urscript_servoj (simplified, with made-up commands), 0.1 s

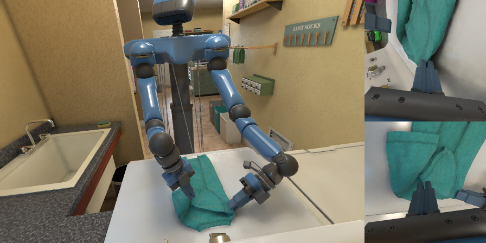R joints -8 43 70 20 -104 -10, 675 -61 1000, 9 34 -93, -43 86 28, 3. L joints 4 51 34 55 -85 -7, 718 80 967, 9 -82 -57, 1 57 -82, 3. Torso joints 695. Base. Camera 1113 -103 1478, -91 7 -40, 11 99 -7
right: servoj([-0.1348, 0.7509, 1.2203, 0.3467, -1.8167, -0.1795])
right: rq_move(246)
left: servoj([0.0747, 0.8915, 0.5894, 0.9680, -1.4878, -0.1303])
left: rq_move(248)
set_torso([0.695])
set_base([0.000, 0.000, 0.0000])

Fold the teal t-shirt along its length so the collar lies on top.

right: servoj([-0.1345, 0.7430, 1.2396, 0.3365, -1.8270, -0.1717])
right: rq_move(237)
left: servoj([0.0751, 0.8904, 0.5910, 0.9692, -1.4884, -0.1300])
left: rq_move(254)
